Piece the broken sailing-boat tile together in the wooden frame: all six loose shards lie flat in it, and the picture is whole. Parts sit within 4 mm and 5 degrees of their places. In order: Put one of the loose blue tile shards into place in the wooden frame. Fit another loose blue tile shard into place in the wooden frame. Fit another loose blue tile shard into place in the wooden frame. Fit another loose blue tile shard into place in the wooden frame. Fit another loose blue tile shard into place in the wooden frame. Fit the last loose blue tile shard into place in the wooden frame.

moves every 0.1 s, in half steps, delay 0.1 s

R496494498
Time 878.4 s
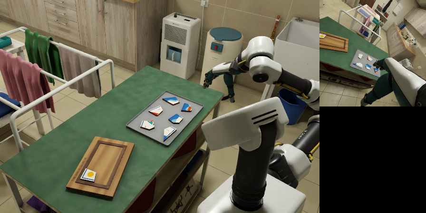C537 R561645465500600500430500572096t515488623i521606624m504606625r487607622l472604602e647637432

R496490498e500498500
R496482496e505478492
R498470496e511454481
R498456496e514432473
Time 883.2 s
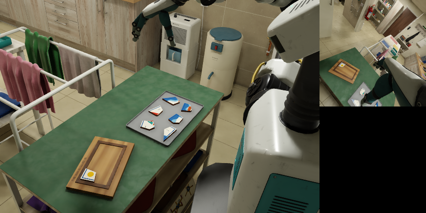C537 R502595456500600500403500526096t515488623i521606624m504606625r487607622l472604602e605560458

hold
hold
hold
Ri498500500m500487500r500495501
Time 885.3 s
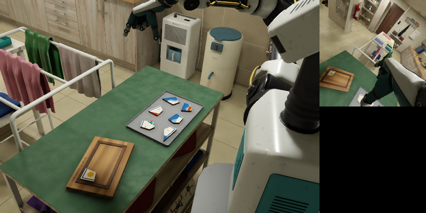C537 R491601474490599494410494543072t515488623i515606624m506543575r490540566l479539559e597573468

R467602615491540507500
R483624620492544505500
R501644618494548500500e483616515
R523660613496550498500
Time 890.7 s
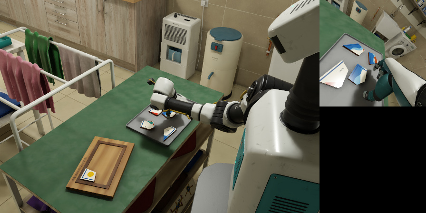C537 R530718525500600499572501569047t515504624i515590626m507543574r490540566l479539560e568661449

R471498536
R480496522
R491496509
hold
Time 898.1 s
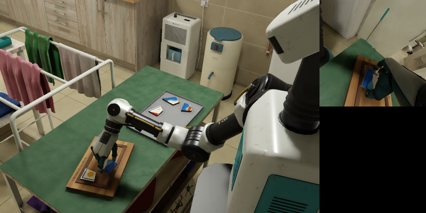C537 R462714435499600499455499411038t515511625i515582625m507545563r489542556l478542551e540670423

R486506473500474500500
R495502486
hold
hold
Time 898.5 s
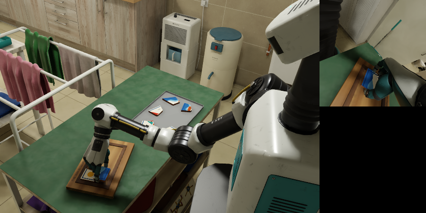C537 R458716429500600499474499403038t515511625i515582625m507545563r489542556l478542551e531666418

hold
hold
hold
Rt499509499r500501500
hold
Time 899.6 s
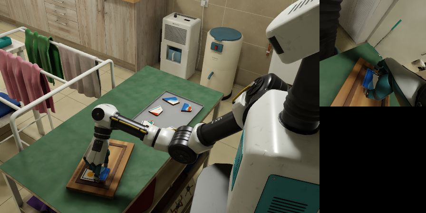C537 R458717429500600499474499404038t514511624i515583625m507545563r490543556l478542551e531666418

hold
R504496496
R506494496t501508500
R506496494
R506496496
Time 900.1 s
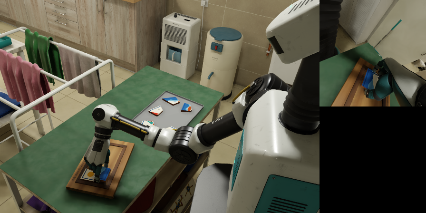C537 R459716429500600499474499404038t514511624i515583625m507545563r490543556l478542551e532667418

hold
hold
R502496496
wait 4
R500498498
R500500498498500498500
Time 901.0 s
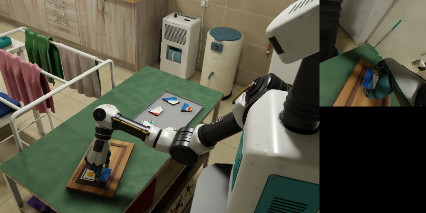C537 R459717429500600499474499404038t515511625i515583625m507545563r490543556l478542551e532667418

R500502498
R502504498
R502504498
R502504498
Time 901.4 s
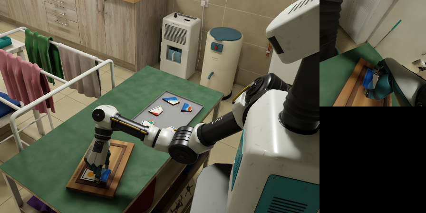C537 R459718429500600498474498404038t515511625i515583625m507545563r490543556l478542551e532667418

R502502498
R502500496
R500498496
R498498498
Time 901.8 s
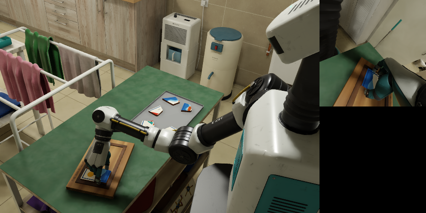C537 R459719429501600498474498404038t515511625i515583625m507545563r490543556l478542551e532667418

R498498500498500500500
R500500500494500502500
R502500500494500502500
hold
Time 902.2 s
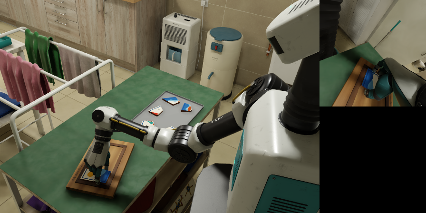C537 R458720429500600495474496404038t515511625i515582625m507545563r490543556l478542551e531666419

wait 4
R502498498t501504500i501496500
Rt500501500i500499500
Rt500498500i500502500
Rt500498500i500503500
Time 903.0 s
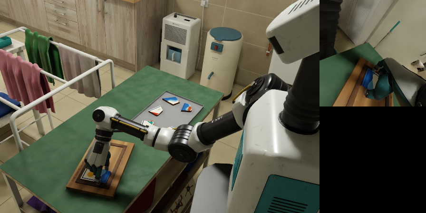C537 R459720429499600495474495404039t515510625i515583625m507545563r490543556l478542551e531666419

Rt500498500i500502500
hold
R502494498
R502488498
R502482498m500499503r500498502l500499502
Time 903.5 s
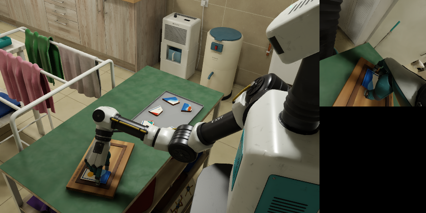C537 R459720429500600495474495404042t515508625i515585625m507545563r490543556l478542551e531666419

R502478498m500499506r500497504l500499503
R502482498r501497504l501498505
R502488498m500500506r500499506l501499503
Rm500500506
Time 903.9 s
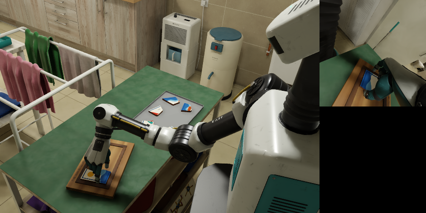C537 R459716429499600495474495404042t515508625i515585625m507544568r490540560l478541554e532666420

Rl500500502
Rr500500502
R502496500t500498500i500502500r500500502
R509494515500508500500l500500501
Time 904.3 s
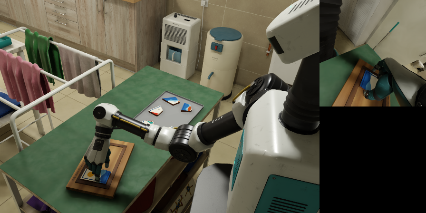C537 R459716429500600495474495404042t515508625i515585625m507544574r490540564l478540557e532666420

R519492537500518500500
R535494567500532500500l501500501
R548496595502544500500
R559496616502554500500l501499501
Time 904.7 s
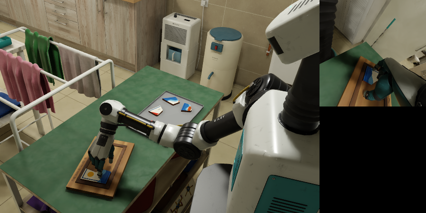C537 R462716436499600495462495407044t515506625i515587625m507544574r490540566l478540558e538667425

R562496623502558500500
R562498625502560500500
R560498624502560500500
R562496625502560498500
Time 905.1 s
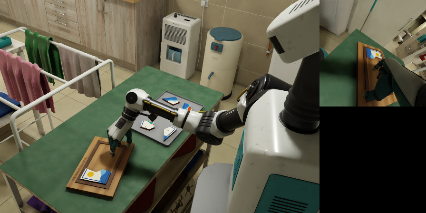C537 R474716462498600497429497429045t515506625i515587625m507544574r490540566l479539559e558666441

R562496623502560498500
R562498625502560498500
R560500620502556498500
R551506606502550498500
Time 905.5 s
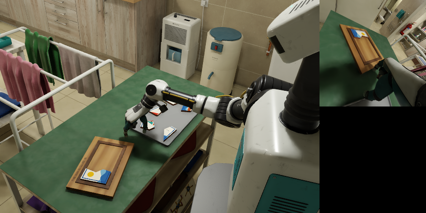C537 R487716488499600498406498466045t515506625i515587625m507544574r490540566l479539559e573657454

R543514589502542498500
R531516562502530500500
R519512541502520500500
R509506517502510500500
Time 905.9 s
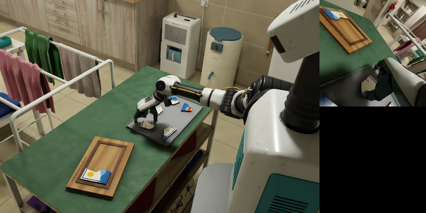C537 R496718507500600499400500495045t515506625i515587625m507544574r490540566l479539559e577652458

R502500504
hold
hold
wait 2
R500496496
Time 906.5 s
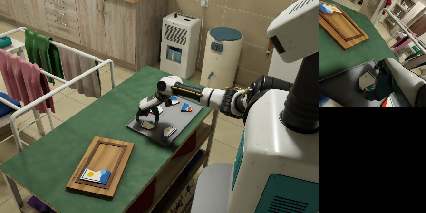C537 R497720510500600499400500499045t515506625i515587625m507544574r490540566l479539559e576652458

hold
R500496496
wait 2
R500498496
R502502498
R502504498502502500500
R502504498
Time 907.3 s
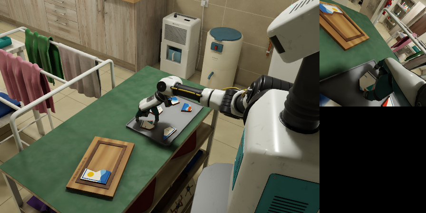C537 R497720510500600499400500499045t515506625i515587625m507544574r490540566l479539559e576653457

R502506496
R502508498
R500508498
R500508498
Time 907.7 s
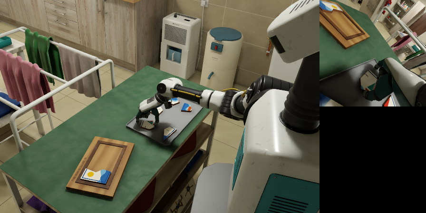C537 R497722510500600500400500500045t515506625i515587625m507544574r490540566l479539559e576654457

R502506496
hold
hold
hold
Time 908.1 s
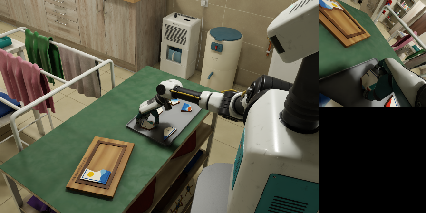C537 R497724510500600500400500500045t515506625i515587625m507544574r490540566l479539559e575654456

R500496498
Rt500504500i500495500
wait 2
Rt500503500i500495500
Rt500503500
Rt501500500i500499500
Rt501505500i501495500m500500499r500501499l500500499
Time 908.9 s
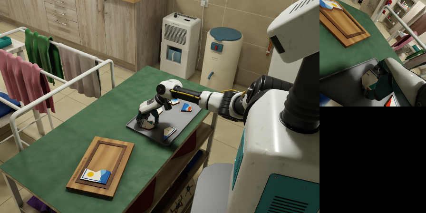C537 R497724510500600500400500500039t515508625i515582626m507544574r490540566l479539559e575654456

Rt501508500i501492500m500500497r500500497l500500497
Rt500508500l501500497
Rt500509499i501491499m500500497r500500497
Rm500500497r500500497l501501498
Rm500500497l500500498
R502492498m500500497r500500497l500500498
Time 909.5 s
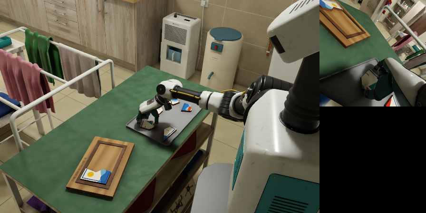C537 R497724510500600500400500500038t515510624i515581625m507544569r490540562l479540556e575654456

R502484496500500498500t500509500m500500497l500500498
R498472494m500500497r500501497l500501498
R493460487
R480456470m500501498r500501498l500501498
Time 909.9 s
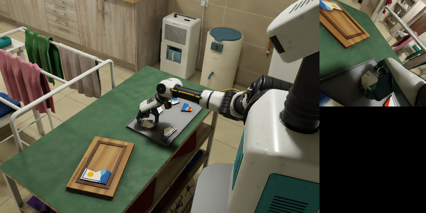C537 R497722510500600500400500500038t515510624i516581625m507544566r490540559l479540553e576653457

R464458445
R443470418
R430484397i500492499m500500499r500501499l500501499
R419492384
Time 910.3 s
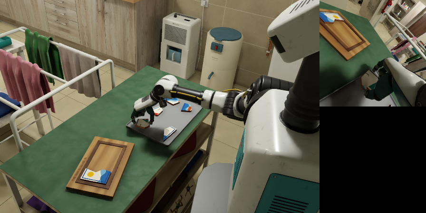C537 R490714500500600500400500500038t515510624i516581625m507545564r490541557l478541551e578655455

R416496382500502500500
R416496382r499502499
R418498382
R418496382
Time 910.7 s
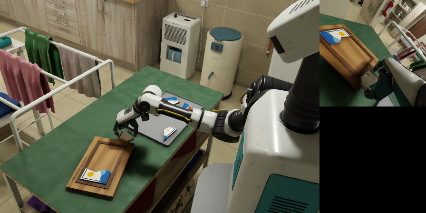C537 R473714476501600500400501501038t515510624i515581625m507545563r490542556l478542550e568668440

R419496384
R428500395
R439506409500502500500
R452510428
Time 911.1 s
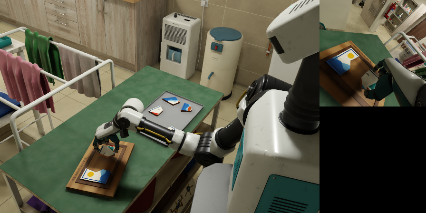C537 R457714454501600500400501501038t515510624i515581625m507545563r490543555l478542550e551676420

R466510451
R482506471
R493502487
hold
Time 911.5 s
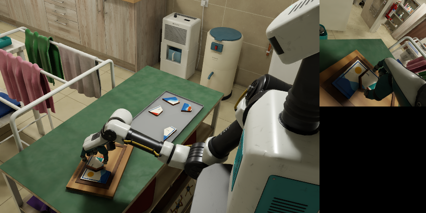C537 R449717442501600500400501502038t515510624i515581625m507545563r490543555l478542550e544676410

hold
hold
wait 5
R504496500
hold
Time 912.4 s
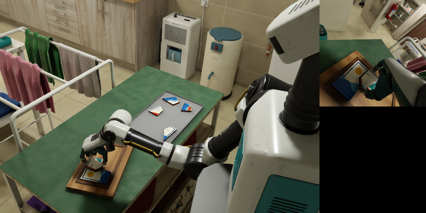C537 R449717442501600500400501502038t515510624i515581625m507545563r490543555l478542550e544676409

hold
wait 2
R500498496
R500500494500500502500
R500502494
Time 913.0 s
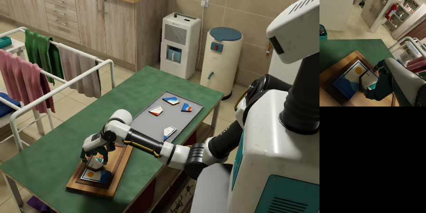C537 R449717442501600500400501502038t515510624i515581625m507545563r490543555l478542550e544676409

R502504496
R502504498
R502504498
hold
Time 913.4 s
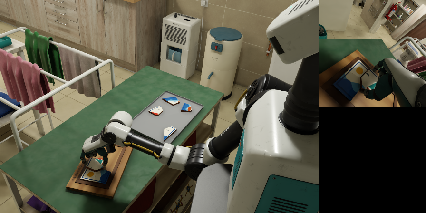C537 R449718442500600500400500502038t515510624i515581625m507545563r490543555l478542550e544676409

hold
R502496494
R502498494500500502500
R504502496500500506500
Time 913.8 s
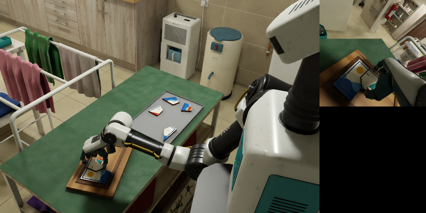C537 R449719442500600500400500502038t515510624i515581625m507545563r490543555l478542550e545676409

R504502498501500508500
hold
hold
hold
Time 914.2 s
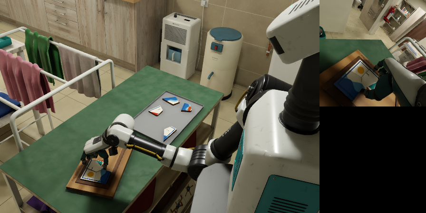C537 R449720441496600500400496502038t515510624i515581625m507545563r490543555l478542550e547677408

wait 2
Rt500504500i500496500
Rt500501500i500499500
Rt500498500i500502500
Rt500497500i500503500
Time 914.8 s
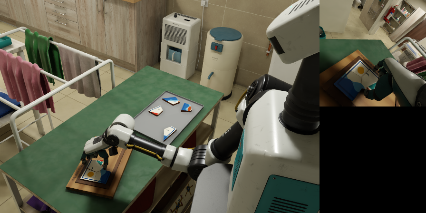C537 R449720442496600500400496502039t515509624i515581625m507545563r490543555l478542550e547677408

hold
Rt500499500i500503500m500499502r500499502l500499501
R502494498t500501500m500499506r500498504l500499503
R502488498m500498507r501497505l501498506
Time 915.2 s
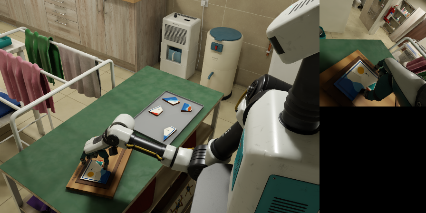C537 R449720442496600500400496502043t515507624i515585625m507544564r490542557l478541551e547677408

R502482498m500499507r500499506l501499504
R502478498m500500505
R500482498r500500504l500500502
Rm500501502r500500502
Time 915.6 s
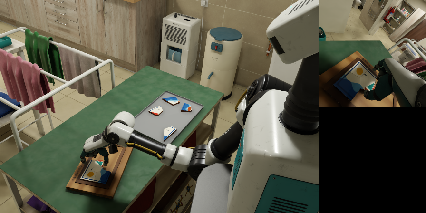C537 R449717442496600500400496502042t515508624i515586625m507543573r490541563l478540556e547677409

Rr500500502
Rl500500502
R502496498
R504496500t500499500i500501500
R515494513500508500500l501499501
